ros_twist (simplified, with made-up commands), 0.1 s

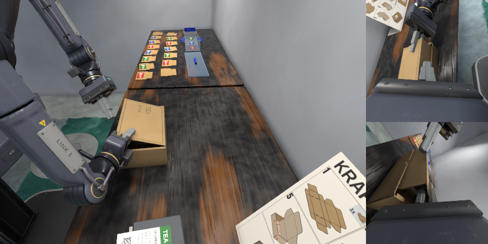R 539 -66 896, 32 94 -13, 34 1 94, 8. L 470 5 923, 38 -65 -66, -87 1 -50, 0. Base. Camera 664 -554 1307, 7 79 -61, 99 -11 -2

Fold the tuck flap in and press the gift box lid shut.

right_twist: {linear: {x: 0.000, y: 0.000, z: 0.000}, angular: {x: 0.00, y: 0.00, z: 0.00}}
right_gripper: {position: 0.000}
left_twist: {linear: {x: 0.032, y: 0.040, z: 0.075}, angular: {x: 0.02, y: 0.50, z: 0.01}}
left_gripper: {position: 0.000}
cmd_vel: {linear: {x: 0.000, y: 0.000}, angular: {z: 0.00}}
